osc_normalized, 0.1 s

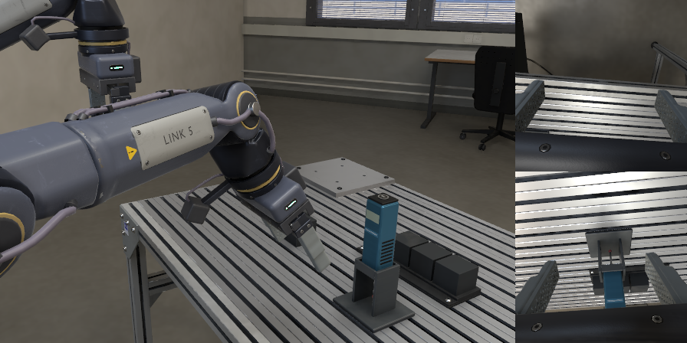R 615 -96 166, 50 0 -86, 0 100 0, 86. L 432 111 291, 0 0 -100, 0 100 0, 110. Camera 251 -601 494, 48 81 -34, 86 -51 0

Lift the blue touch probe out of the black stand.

[0.108, 0.029, -0.052, -0.012, -0.065, -0.002, -0.56, 0.000, 0.000, -0.004, 0.000, 0.000, 0.000, -1.00]
